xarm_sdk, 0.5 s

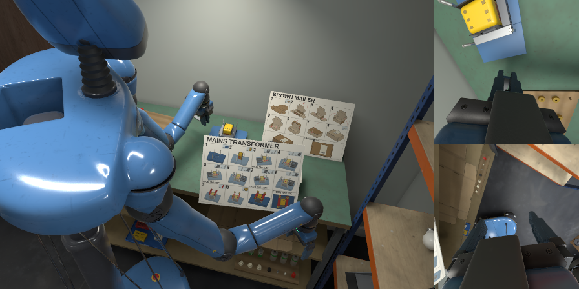R 590 -241 906, 0 0 -100, 0 -100 0, 94. L 500 510 978, 15 12 -98, -87 -45 -19, 15. Base. Camera 34 -693 1936, 31 69 -65, 92 -38 4
right.set_servo_cartesian([590.2, -241.4, 906.1, 179.9, 0.0, 0.0])
right.set_gripper_position(850)
left.set_servo_cartesian([500.0, 510.4, 978.2, -169.1, 2.0, -62.3])
left.set_gripper_position(138)
base.move(0.0, 0.0, 0.0)

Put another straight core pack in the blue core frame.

right.set_servo_cartesian([590.1, -241.6, 906.0, 180.0, 0.0, 0.0])
left.set_servo_cartesian([582.1, 434.1, 999.9, -171.5, 8.4, -106.3])
left.set_gripper_position(0)
